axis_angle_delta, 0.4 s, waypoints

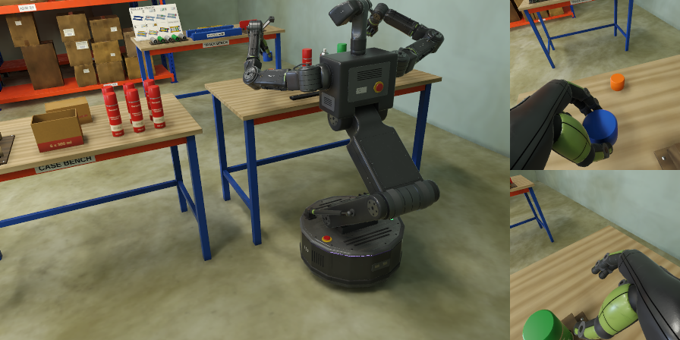R 535 -361 1039, 51 39 -77, 59 -80 -1, 76, tips 15 1 124, 23 92 125, 7 93 126, -10 41 65, -22 39 58. L 638 155 989, 3 -48 -88, -100 -8 1, 41, tips 15 -14 124, 24 -70 125, 6 -69 125, -10 -42 56, -22 -42 51. Base. Camera -1461 1031 1472, 83 -30 -46, -37 -93 -6

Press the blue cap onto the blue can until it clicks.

right position: -1.2 -9.0 2.4; rotation: -0.15 0.19 -0.97 15.7; gripper: 7.7; thumb: 0.0 0.0 0.0; index: 0.0 0.0 0.0; middle: 0.0 0.0 0.0; ring: 0.0 -0.1 0.1; little: 0.0 0.0 0.2
left position: -1.7 -8.7 5.2; rotation: 0.01 -0.01 -1.00 12.6; gripper: 2.6; thumb: 0.1 -2.5 -0.5; index: -0.1 1.3 -0.4; middle: 0.0 1.1 -0.4; ring: 0.0 0.0 0.0; little: 0.1 0.1 0.0
